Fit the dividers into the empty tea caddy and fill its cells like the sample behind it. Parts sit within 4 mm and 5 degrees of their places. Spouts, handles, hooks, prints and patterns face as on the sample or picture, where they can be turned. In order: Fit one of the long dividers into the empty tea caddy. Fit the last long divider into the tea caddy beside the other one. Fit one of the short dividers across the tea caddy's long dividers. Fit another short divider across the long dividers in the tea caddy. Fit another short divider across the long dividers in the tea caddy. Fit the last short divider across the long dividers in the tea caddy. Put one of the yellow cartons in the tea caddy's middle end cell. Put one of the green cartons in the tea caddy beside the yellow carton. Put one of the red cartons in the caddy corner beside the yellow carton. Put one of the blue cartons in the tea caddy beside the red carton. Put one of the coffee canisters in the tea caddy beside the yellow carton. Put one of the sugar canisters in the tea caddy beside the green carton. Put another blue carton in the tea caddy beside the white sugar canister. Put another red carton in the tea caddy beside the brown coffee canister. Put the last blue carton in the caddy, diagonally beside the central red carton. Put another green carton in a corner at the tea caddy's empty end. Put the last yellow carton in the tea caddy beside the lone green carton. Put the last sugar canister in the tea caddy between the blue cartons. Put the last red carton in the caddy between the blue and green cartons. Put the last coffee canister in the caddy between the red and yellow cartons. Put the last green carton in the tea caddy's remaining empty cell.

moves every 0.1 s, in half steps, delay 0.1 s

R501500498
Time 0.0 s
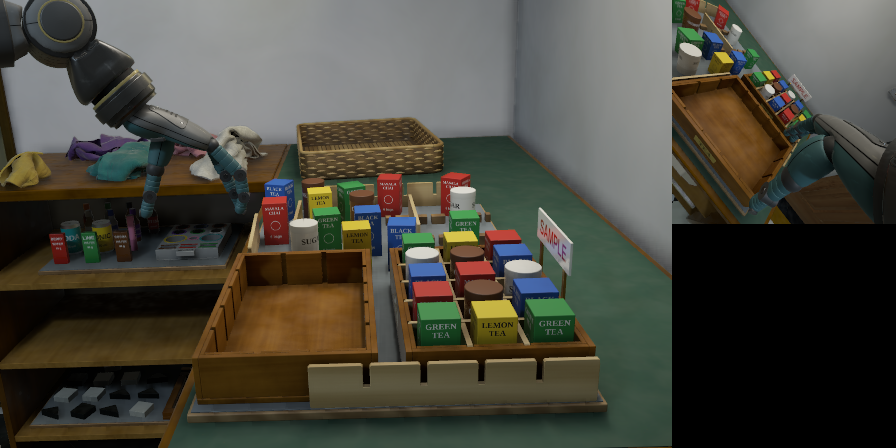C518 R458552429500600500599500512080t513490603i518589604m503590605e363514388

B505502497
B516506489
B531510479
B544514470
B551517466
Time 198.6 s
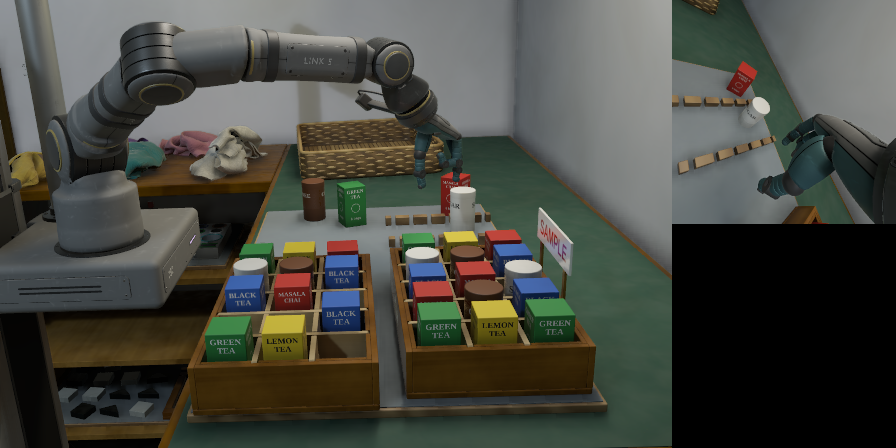C518 R539571518499600500587501549035t513506605i513573605m505537562e442519476

R562522618501484498500
R557522608501484498500
R543522583501488498500
R528522556501492498500
R515514527
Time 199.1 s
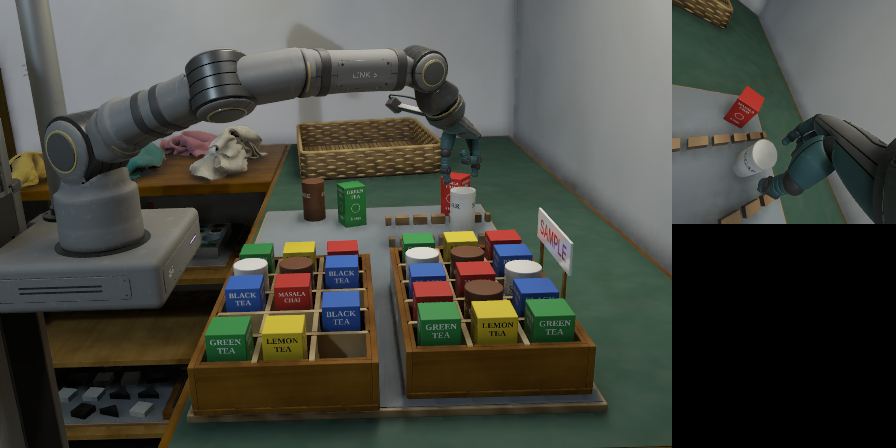C518 R551576540499600500581501558035t513506605i513573605m505537562e458528493

R506506511
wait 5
R499498497
hold
R500498496
hold
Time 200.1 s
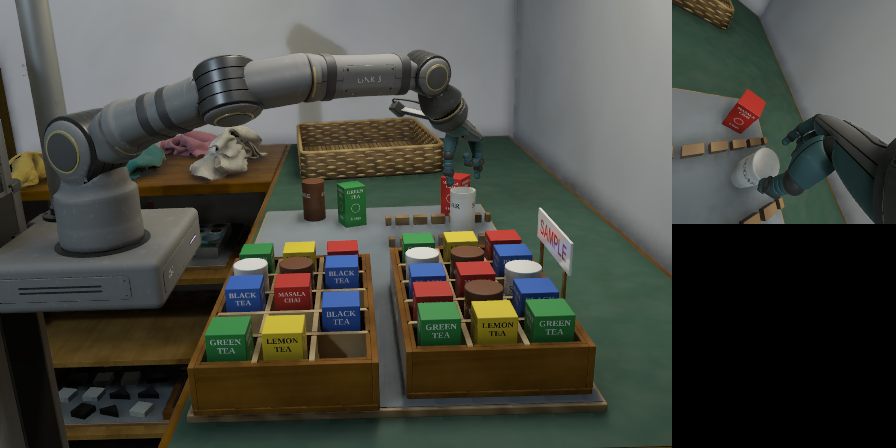C518 R553577543500600500581500559035t513506605i513573605m505537562e460530496

hold
hold
R497510501500498500500
R495522502t500503500i500498500
R496532500t500506500i500495500
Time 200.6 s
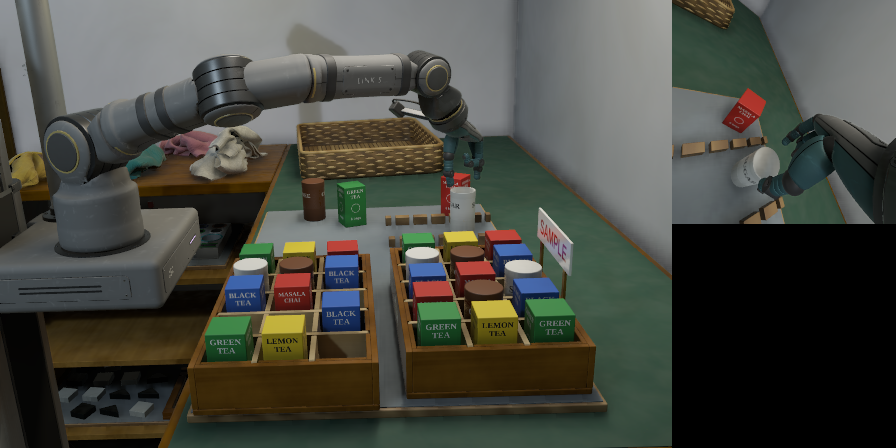C518 R552578543500600500580500560035t513507605i513573605m505537562e460530496

R496532499
R498522499t500505500i500495500
Rt500504500i500495500
Ri500495500
Rt500504500i500499500
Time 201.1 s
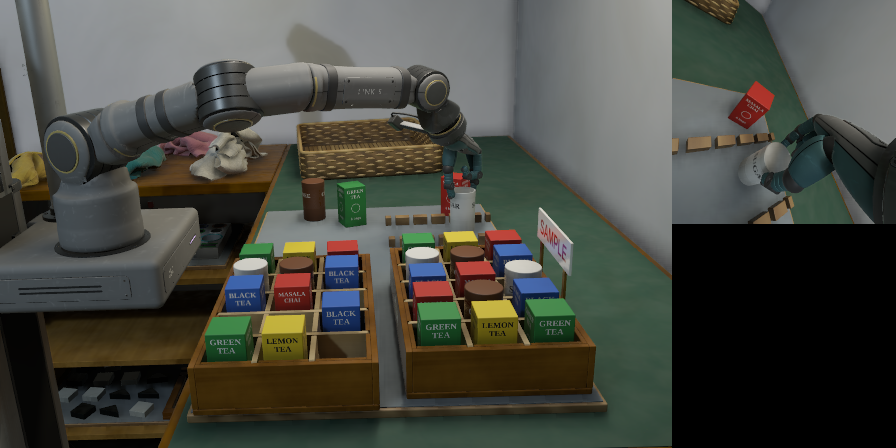C518 R552583543500600500580500560025t513513605i513566605m505537562e460532495

Rt500502500i500497500
R500498500t500506499i501493499m500500498
R500486500m500500497
R498470495500502500500t500507499i501492499
R490452481500510500500t500508499m500500497
R479442460500518500500m500500497
R467442436500530500500t501508499
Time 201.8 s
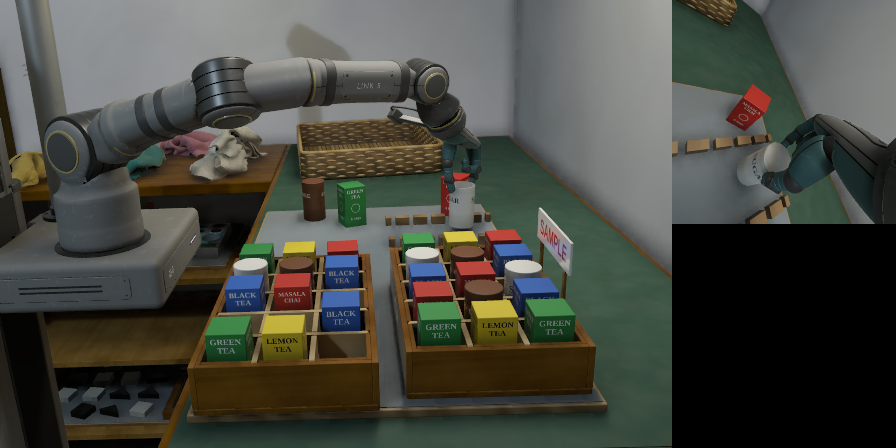C518 R552579542500600500581500559024t513514604i513565605m505537559e459530495

R457450417500540500500
R450462406500546500500m500500498
R447470405500546500500
R447474403499546502500
R447474403499548502500
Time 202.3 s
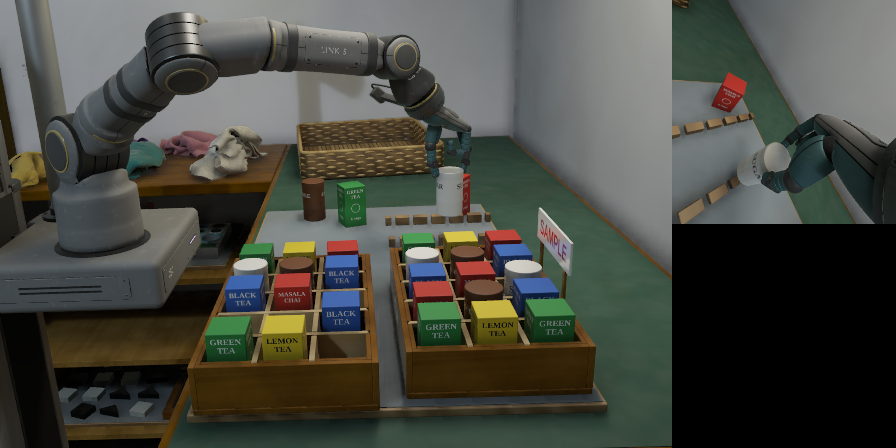C518 R543569525501600500594499534024t513514604i513565605m505537556e446515485

R449474403499548502500
R448474405500548500500
R448474405500546500500
R449474403500546500500
R449476403499548502500
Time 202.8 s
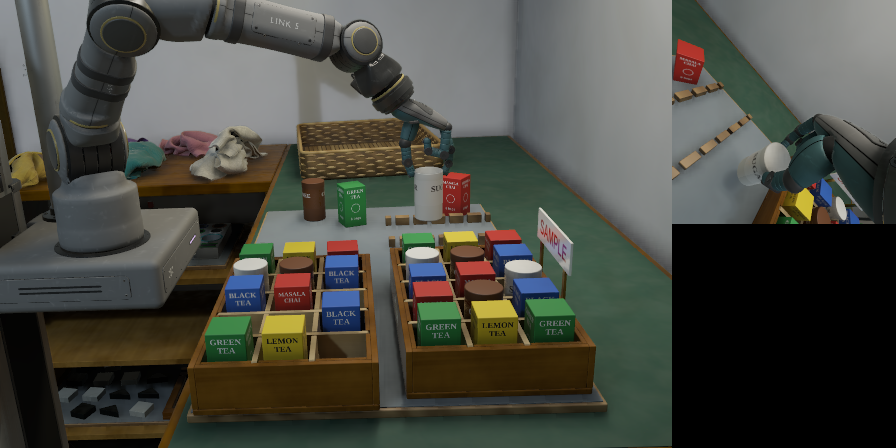C518 R532564507500600500600500502024t513514604i513565605m505537555e430502484

R449476403499548502500
R449476403499548502500
R448476405499546502500
R449478403500546500500
R449480403500548500500
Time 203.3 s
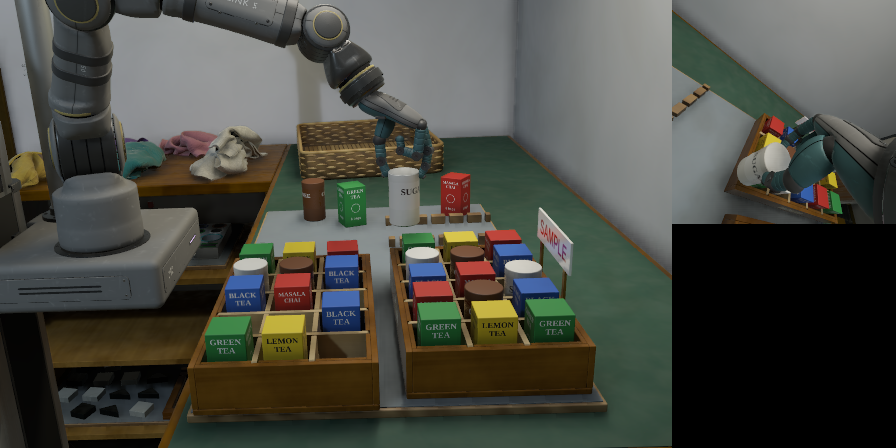C518 R520559484500600500593500464024t513514604i513565605m505537555e418494489

R449484403500548500500
R448486405499548502500
R448488405499548502500
R451492404497548501500
R451502404498546499500
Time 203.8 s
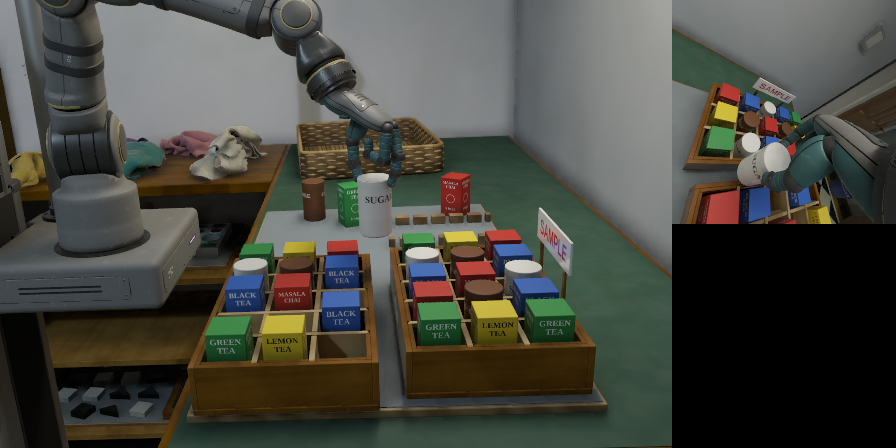C518 R508555464500600500575500434024t513514604i513565605m505537555e412490494

R452514407498544499500
R458536420500538500500
R466554438499532502500
R480560462499520502500
R492552482
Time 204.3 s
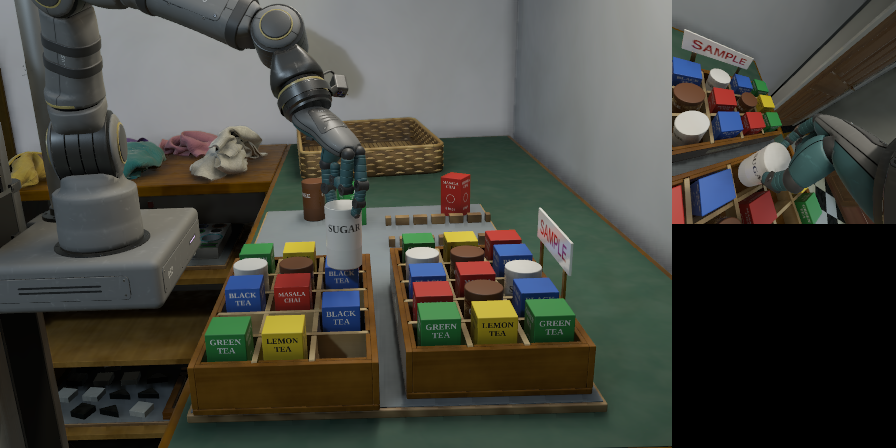C518 R498560445500600500551500414024t513514604i513565605m505537555e411491492

R498532495
R500514500
hold
hold
hold
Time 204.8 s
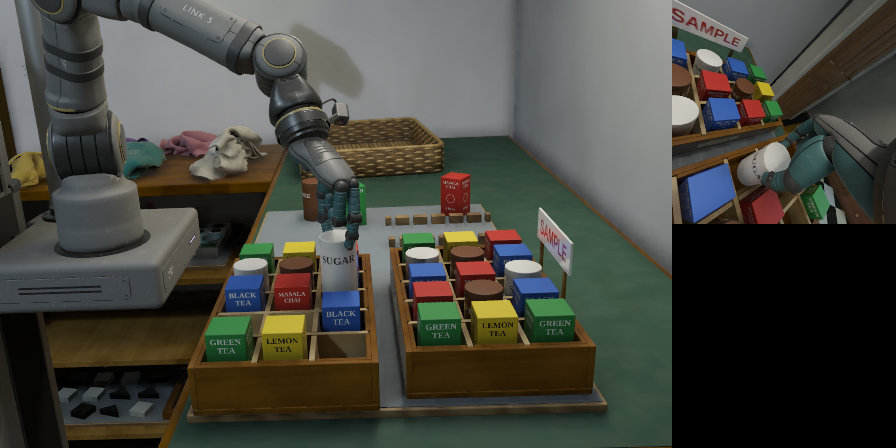C518 R497567443500600500547500412024t513514604i513565605m505537555e413492489

hold
hold
R502500501
hold
hold
hold
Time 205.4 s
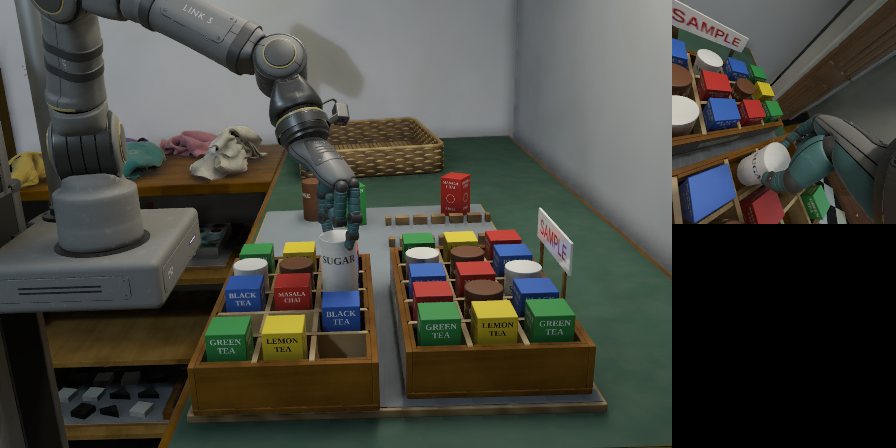C518 R497567443500600500548500412024t513514604i513565605m505537555e413492489

R500508500
R500520500
R502536501502502501500
R503548499
R503554499502502501500e512518468
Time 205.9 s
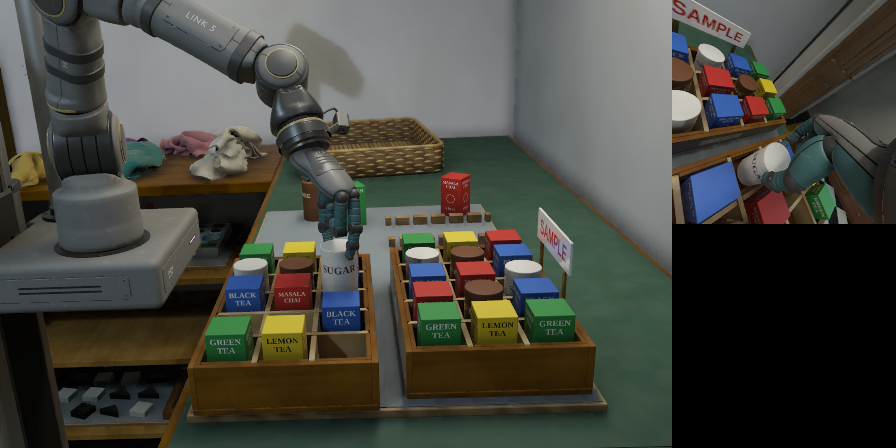C518 R497571443500600500547500412024t513514604i513565605m505537555e414493488

R503552499502502501500e509522465
R502540501e506520468
R502530501t501506499i500495499m500501499e505516476
Rt500502500i500498500m500500499e503510486
Rt500499500i500501500m500499500
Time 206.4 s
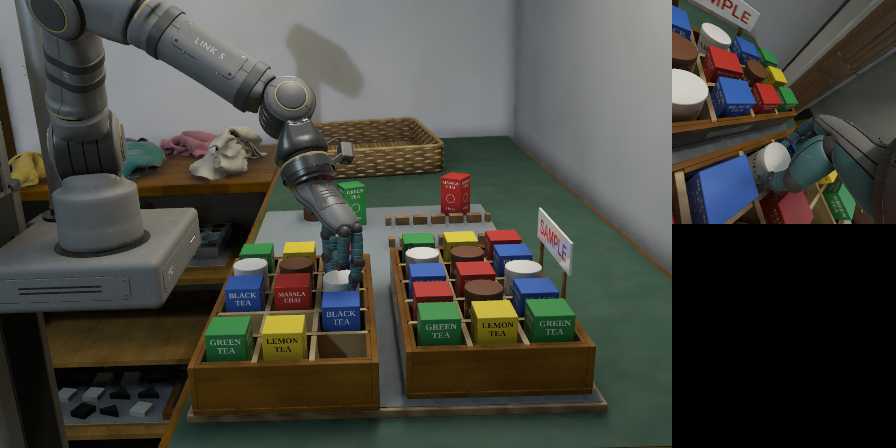C518 R497581443499600501546501411024t513514604i513565605m505537555e416497482

Rt500499500i500501500m500499501
Rt500498500i500502500
Rt500498500i500503500
Rt500497500i500503500
hold
Rm500500503
Rm500500505
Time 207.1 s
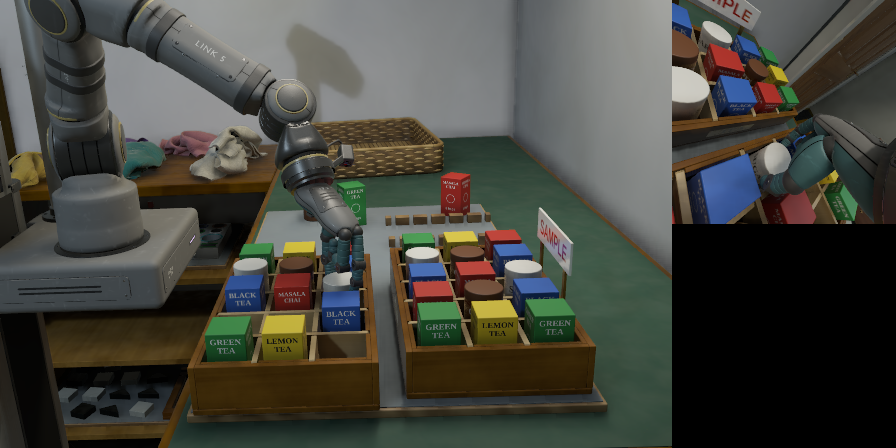C518 R497581443499600501546501411030t513510604i513569605m505536555e416497481

Rm500500505
Rm500501504
hold
hold
R499488504m500500501
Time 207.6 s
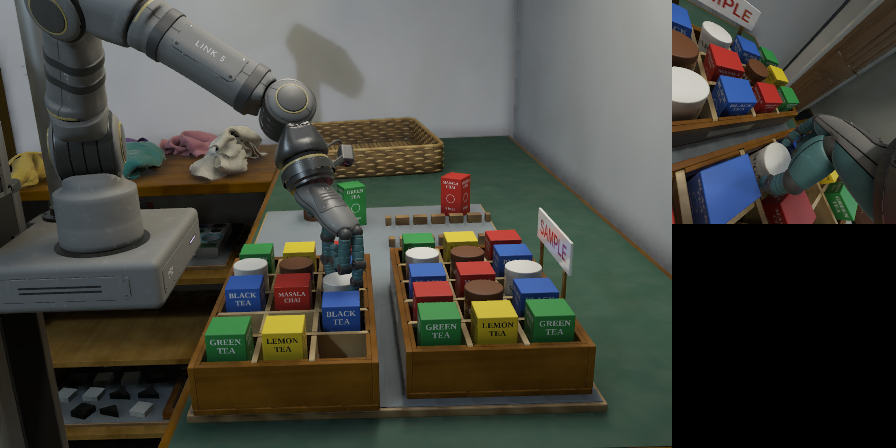C518 R497581443499600501546501411031t513509604i513569605m505537561e416497481

R498474512t500498500i500502500
R491460539503498499500
R487456568503494497500i500502500
R481466600506492496500
R478480618506490496500
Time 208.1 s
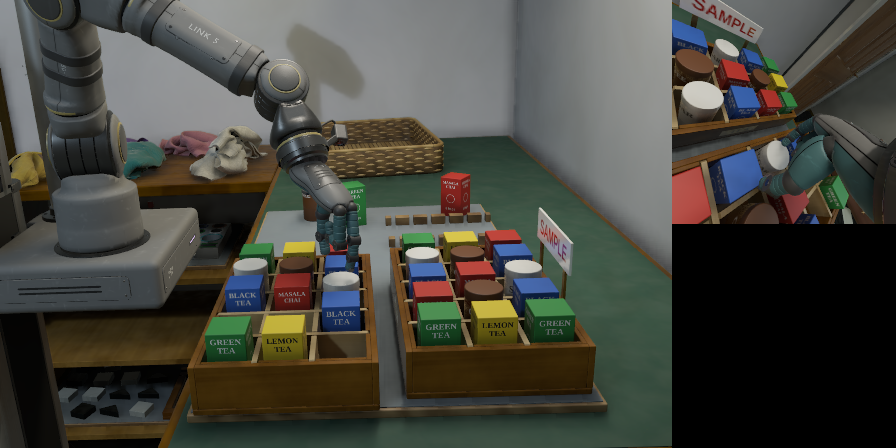C518 R496575451501600502548502412033t513508604i513571605m505537562e413494486

R475492627508490497500
R474500629508490497500
R476508630508490497500
R484510631507490494500
R499502632507488492500
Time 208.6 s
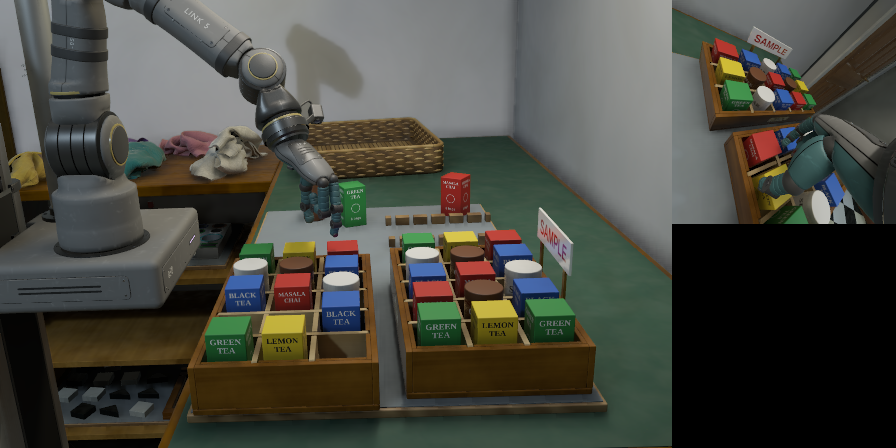C518 R491574479503600507554504416034t513507604i513571605m505537562e409486514

R510498630508488490500
R523500629510488491500
R535502627509488493500e495504524
R545502624509488493500
R552504623509488493500
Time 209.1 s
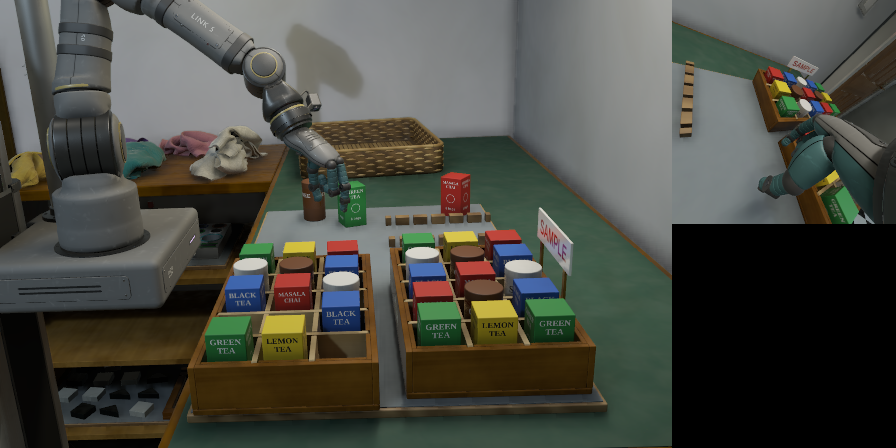C518 R495574507509599513562504422034t513507604i513571605m505537562e406488534

R556504622510486491500
R557504620508486490500
R562502618508486490500
R570502613508488490500
R582502604508488490500
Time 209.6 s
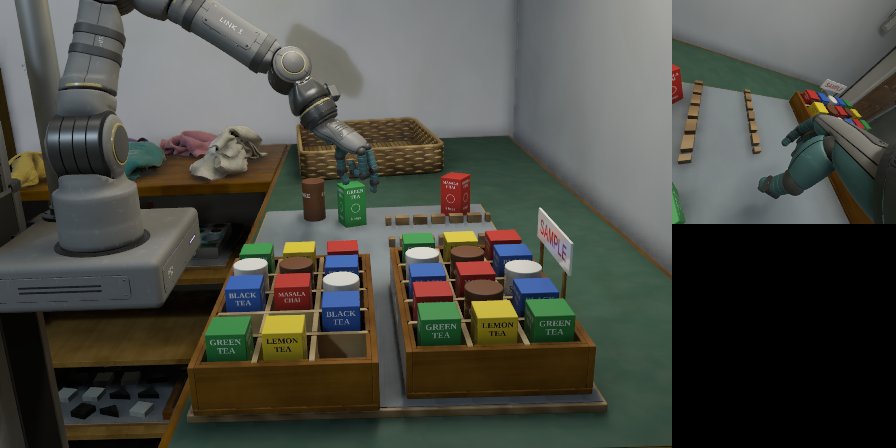C518 R508575533514597519569504428034t513507604i513571605m505537562e411491541

R591504597508488490500
R602504586508488490500
R609504578507488492500
R614504572505488491500
R615502568505490491500
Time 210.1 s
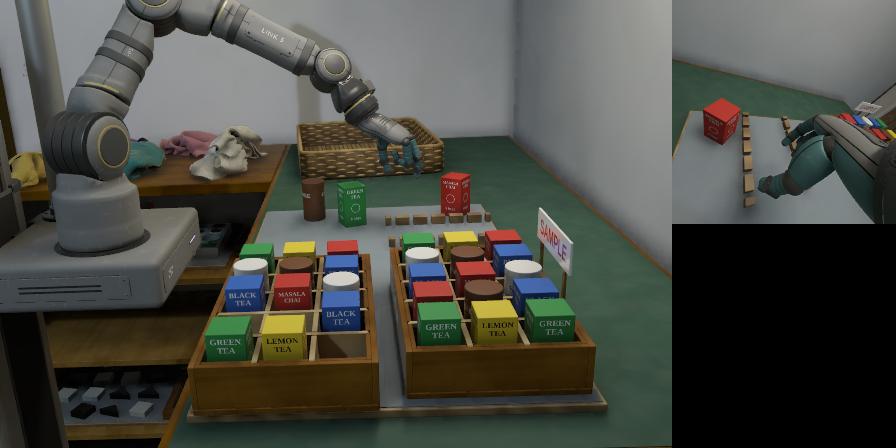C518 R529576553518595525575503434034t513507604i513571605m505537562e425500550

R612504566506490490500
R605506562506490490500
R583510547
R557510530502494494500
R531506514
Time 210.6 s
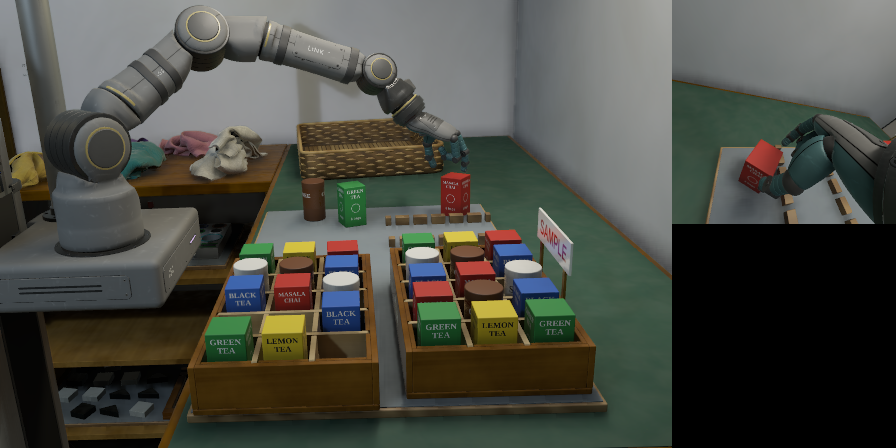C518 R551578567521593529580501439034t513507604i513571605m505537562e442515552

R513502505501498496500
hold
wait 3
R501498498
R501496496
hold
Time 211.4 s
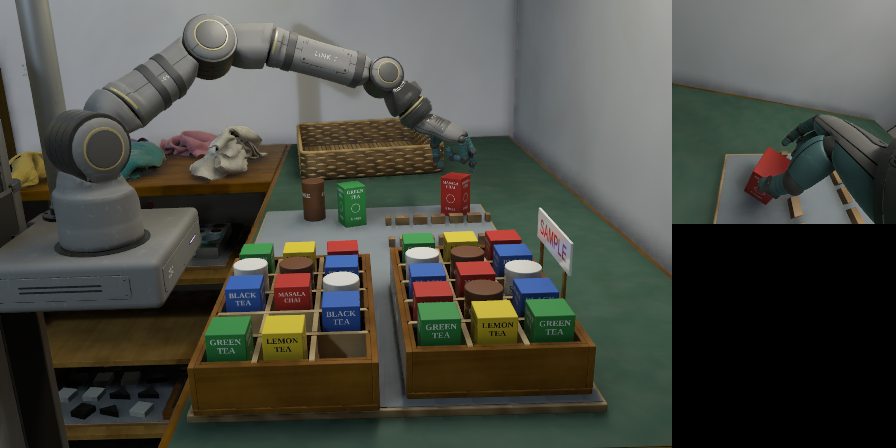C518 R553578568522593530580500440034t513507604i513571605m505537562e445518552

hold
hold
R499510497
R497522497t500503500i500497500
R497534497t500505500i500495500
R497534497t500505500i500495500
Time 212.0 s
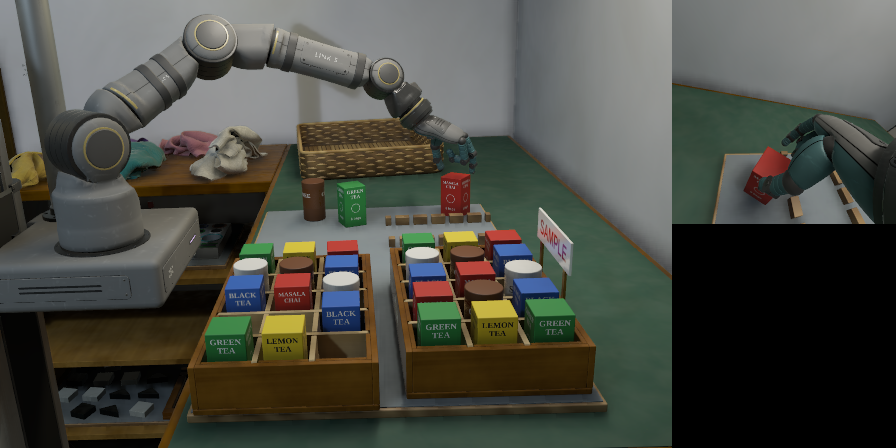C518 R553580568522593530580500440033t513508604i513571605m505537562e445519552

R499524497t500505500i500495500
Rt500504500i500495500
Rt499504500i500495500
Rt499501500i500498500
Rt500505499i501494499m500500498
Rt500506499m500500497
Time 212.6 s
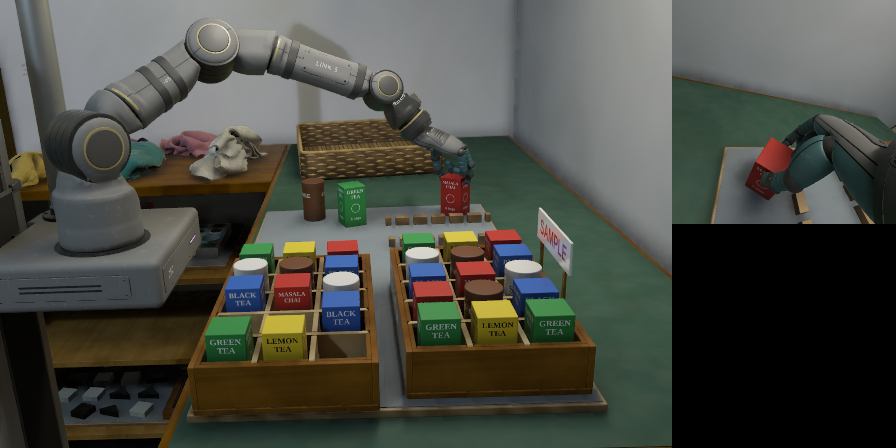C518 R553584568522593530580500440025t513513605i512565605m505537562e446520553

Rt501508499i501493499
R499500497m500500497
Rm500500497
R501500498
Rt500507499m500500497
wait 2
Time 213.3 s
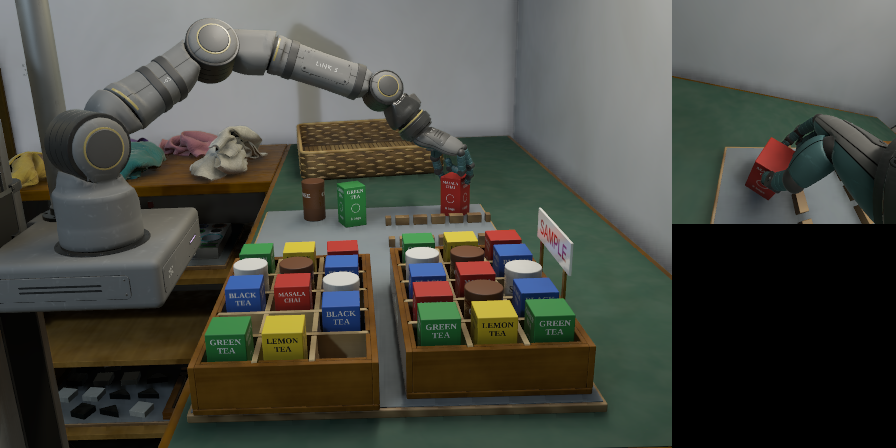C518 R553584568522593530580500440024t513514604i513564605m506537556e446520553

R501486498
R498470495
R489452479500498500500
R474446456500494500500
R458450426500490500500
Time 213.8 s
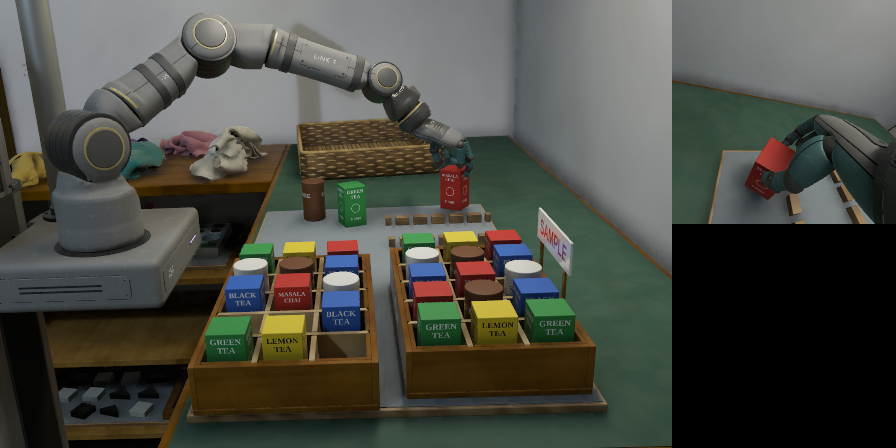C518 R552579566522593530581500441024t513514604i513564605m506537555e445518552

R444458401499488502500
R434468387499486502500
R429476383499486502500
R429480383499486502500
R430480381497486501500
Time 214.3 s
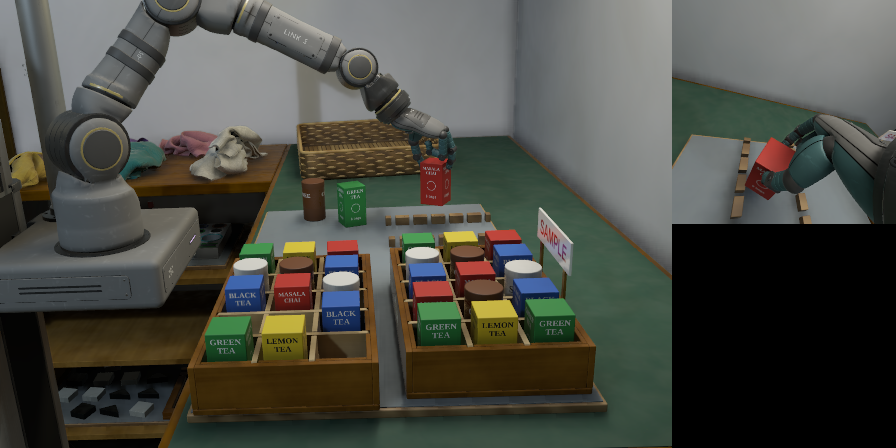C518 R539571545519593532586500449024t513514604i513564605m506537555e435500539

R430480381497484501500
R430478381499484502500
R430478381499486502500
R432478382499486502500
R432480382499484502500
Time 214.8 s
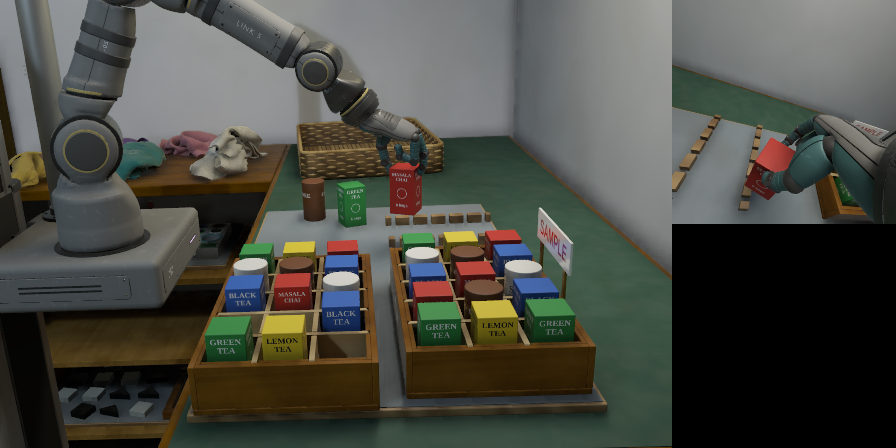C518 R523567520515593533591500458024t513514604i513564605m506537555e423489520

R431480379500484500500
R431482379500484500500
R431480379500484500500
R433480380500484500500
R433480380500484500500
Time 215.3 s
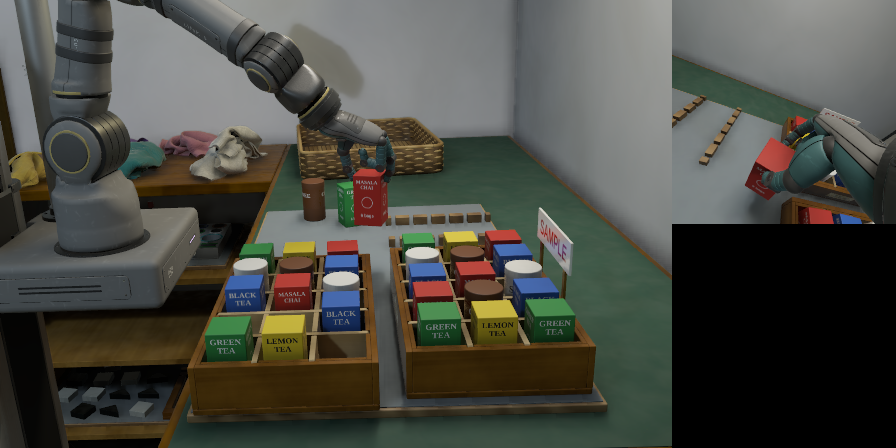C518 R508563495511593535595500469024t513514604i513564605m506537555e413486512

R432482382499486502500
R430484381499486502500
R430484381499486502500
R430484381500484500500
R432484382500484500500
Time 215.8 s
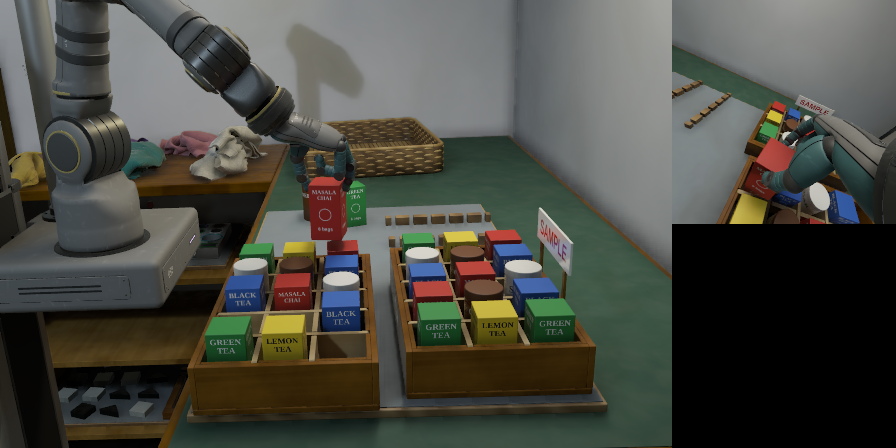C518 R492559469507593536598500479024t513514604i513564605m506537555e412487508

R432484382500484500500
R432486382502486501500
R432490382502486501500
R433500384502486501500
R437516390500486500500
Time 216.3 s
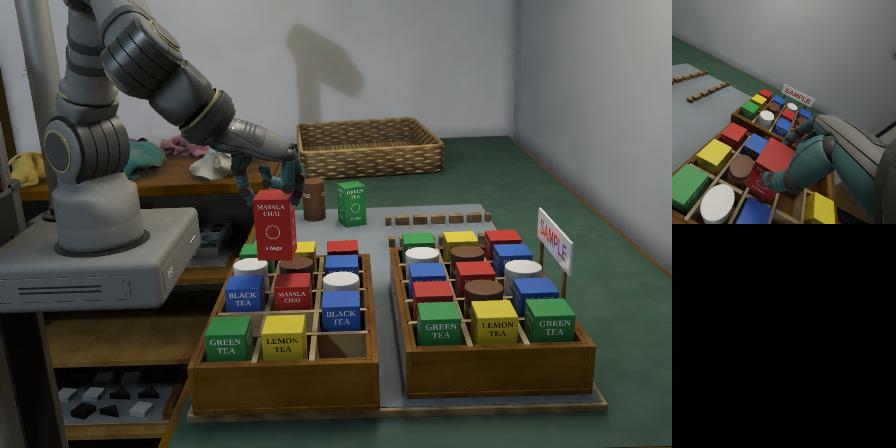C518 R477556444503593537600500490024t513514604i513564605m506537555e419491497

R448540412500490500500
R463560439500492500500t501507499i500493499m500501499
R481562467
R492552486
R499534497e514512492
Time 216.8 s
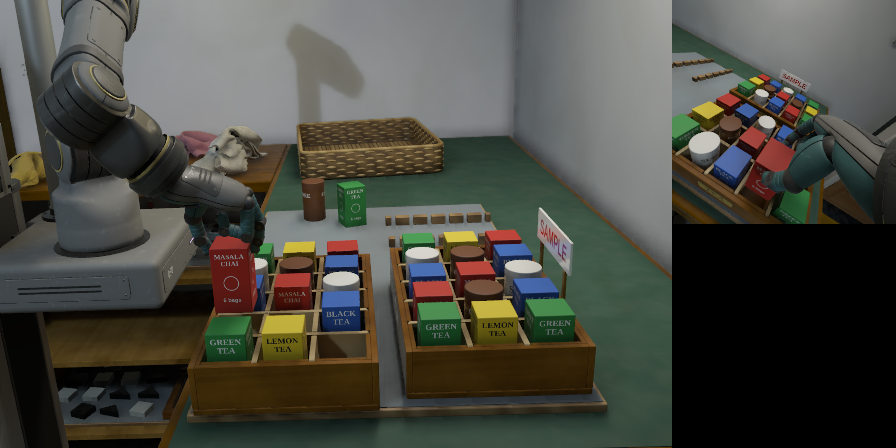C518 R467566429501593538600500497024t513514604i512564605m505538554e425500483

hold
hold
hold
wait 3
R501498503
hold
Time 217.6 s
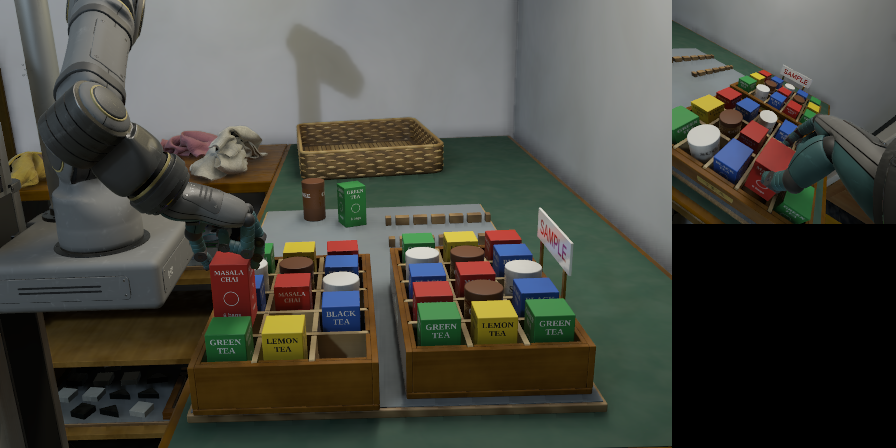C518 R467569429501593537600500497024t514514604i512564605m505538554e426501482

hold
hold
R502510501
R502520501
R503536499
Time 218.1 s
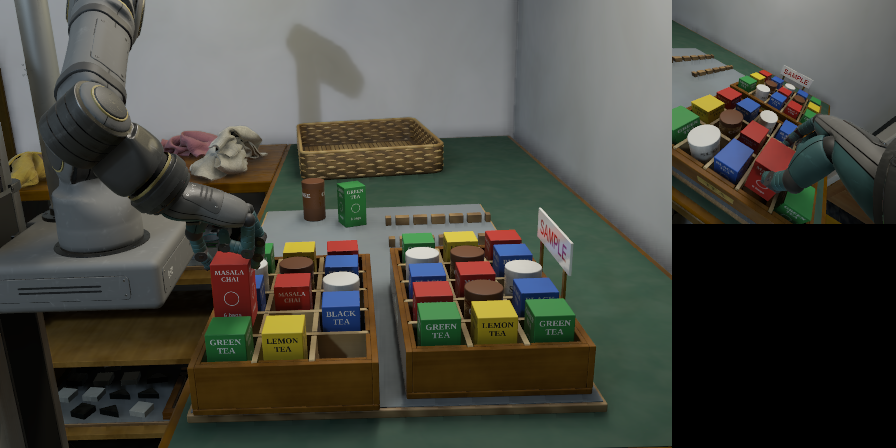C518 R467569429501593537600500497024t514514604i512564605m505538554e426501482

R503548499
R500554500501500498500
R500552500
R502540501
R502530501t500505500i501495500
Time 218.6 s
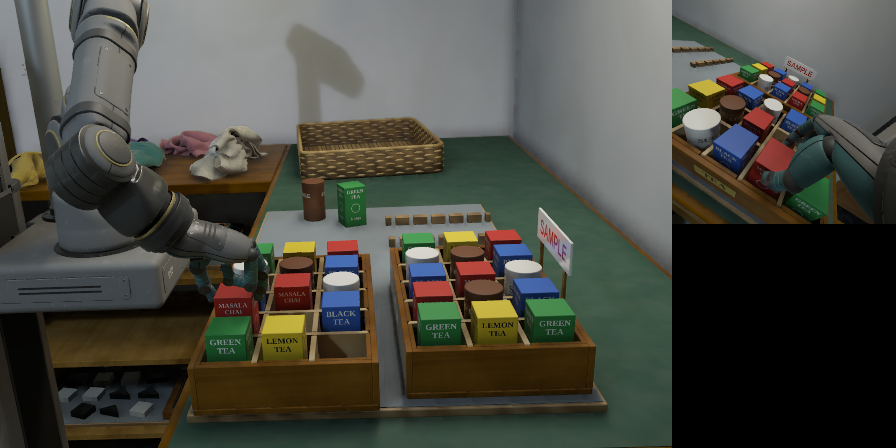C518 R467580429502593538600499497024t514514604i512564605m505538554e428504479

Rt500502500i500498500
R500508500t500499500i500501500
Rt500499500i500501500
Rt500498500i500502500
Rt500497500i500502500
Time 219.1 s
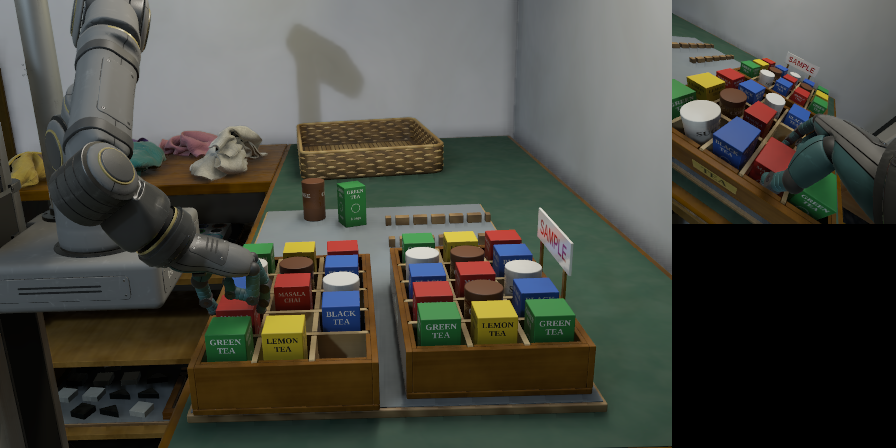C518 R467583429502593538600499497027t514512604i512566605m505538554e428505478

Rt500496500i500504500
Rm500500502
Ri500503500m500499504
Rt499499500m500500505
Rm500500505
Rm500500504
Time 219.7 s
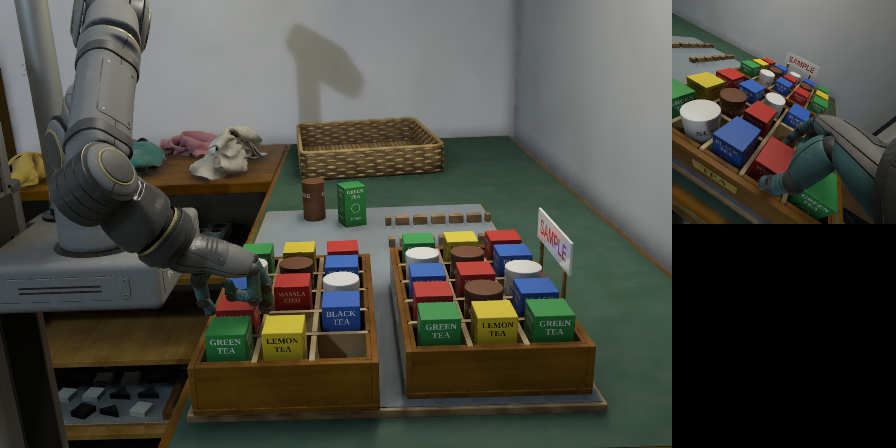C518 R467583429502593538600499497032t513509604i512570605m505537558e428505478

Rm500499503
hold
hold
R501484503
R502472505
R502472505e505490515
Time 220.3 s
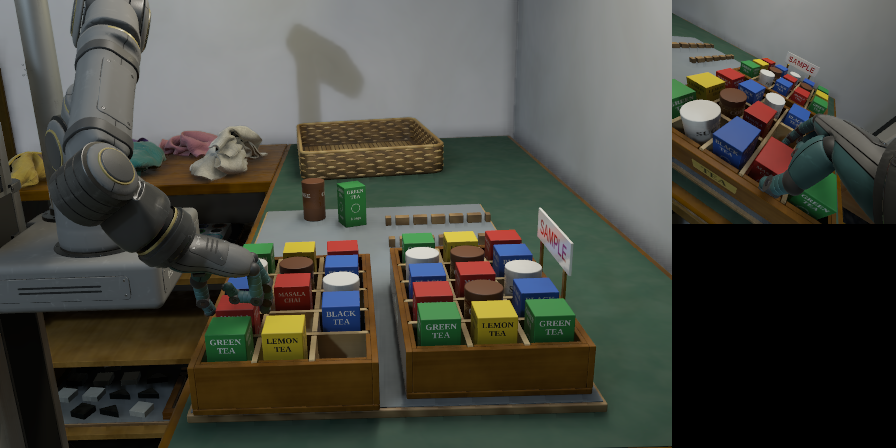C518 R467583429502593538600499497032t513508604i512570605m505536562e428505478

Re515500512
R503492503t500498500i500502500
R508478524497502501500
R516458553495504502500t500498500
R526454589492508503500
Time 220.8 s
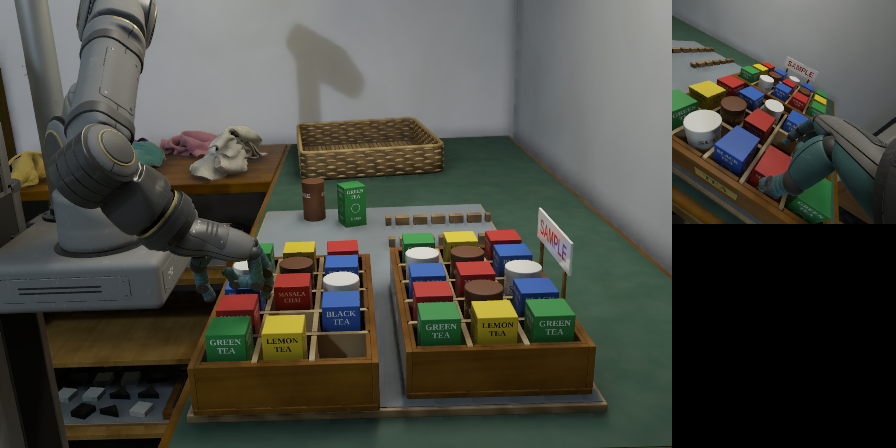C518 R468578430502593537600499497034t513507604i512571605m505536562e430503481

R533468615492510505500
R536484629492510505500
R538496637490512505500
R535502638490512505500
R532504641490512505500
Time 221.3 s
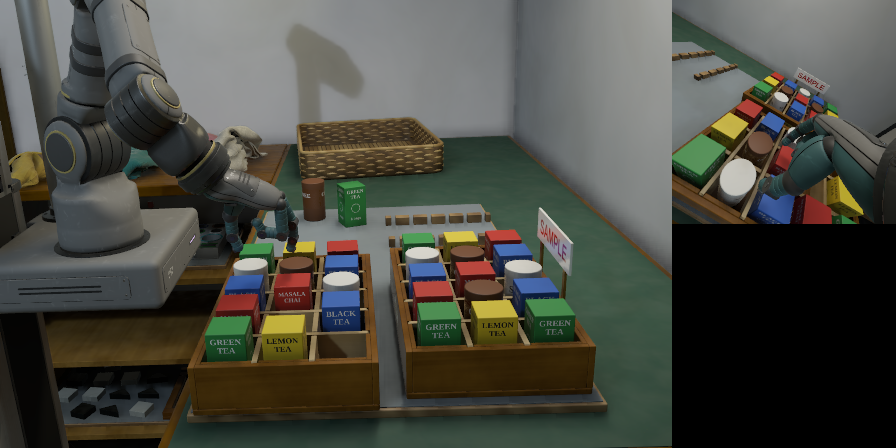C518 R475572453501595531599502490035t513506604i512572605m505536562e419490501

R528504639490512503500
R525504640490512503500
R524504640490512503500
R519504640490512505500
R517504639490512503500
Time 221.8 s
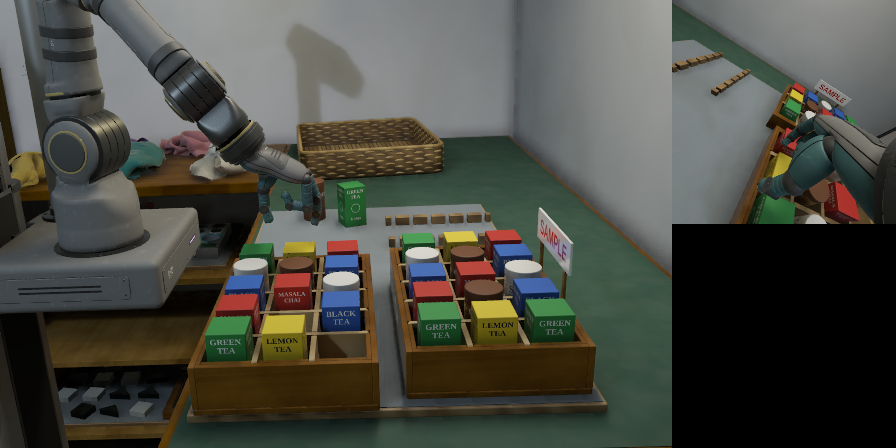C518 R481573483501597523598504480035t513506604i512572605m505536562e400485513

R517504639489514502500
R517504639490514503500
R517502641490514503500
R513504644491512501500
R509504645491512501500
